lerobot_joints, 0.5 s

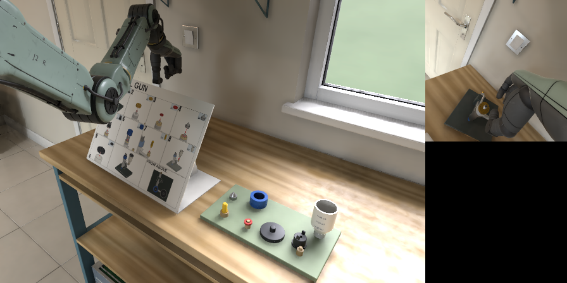R joints -34 44 74 -7 -80 12, 715 417 218, 1 2 -100, 93 36 2, 17, tips 22 31 129, 23 81 130, 8 53 90, -13 48 80. Torso joints 692. Camera 85 -442 565, 62 61 -49, 71 -71 2
{"j1.pos": -33.6, "j2.pos": 44.0, "j3.pos": 73.7, "j4.pos": -6.9, "j5.pos": -80.1, "j6.pos": 11.7, "grip.pos": 15, "thumb_x.pos": 22.4, "thumb_y.pos": 30.8, "thumb_z.pos": 129.1, "index_x.pos": 23.1, "index_y.pos": 81.4, "index_z.pos": 130.4, "middle_x.pos": 8.0, "middle_y.pos": 52.6, "middle_z.pos": 89.7, "ring_x.pos": -13.5, "ring_y.pos": 48.4, "ring_z.pos": 79.6, "t1.pos": 692.2}

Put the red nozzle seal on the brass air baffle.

{"j1.pos": -29.9, "j2.pos": 33.4, "j3.pos": 101.7, "j4.pos": -8.3, "j5.pos": -84.6, "j6.pos": 8.2, "grip.pos": 12, "thumb_x.pos": 22.6, "thumb_y.pos": 33.1, "thumb_z.pos": 129.1, "index_x.pos": 23.0, "index_y.pos": 78.7, "index_z.pos": 130.4, "middle_x.pos": 7.0, "middle_y.pos": 52.6, "middle_z.pos": 89.7, "ring_x.pos": -13.5, "ring_y.pos": 48.4, "ring_z.pos": 80.6, "t1.pos": 692.1}
